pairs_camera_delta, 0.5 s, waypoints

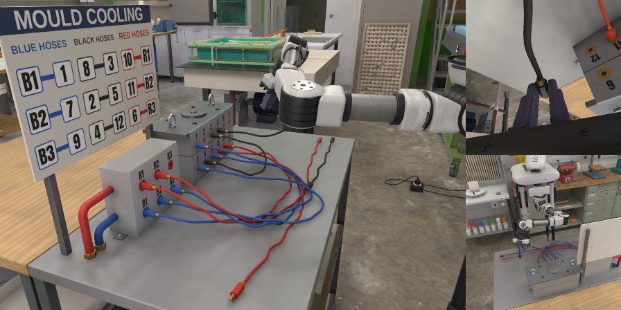R 116 -173 1249, -31 67 68, -76 26 -60, 14. Base. Camera 489, -2 -92 -38

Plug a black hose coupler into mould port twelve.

position x=-67 y=+38 z=-23 rotation rx=-0.5 ry=-20.5 rz=-8.0 grip=-14 | base forward=+0 left=+0 turn_left=+0.0
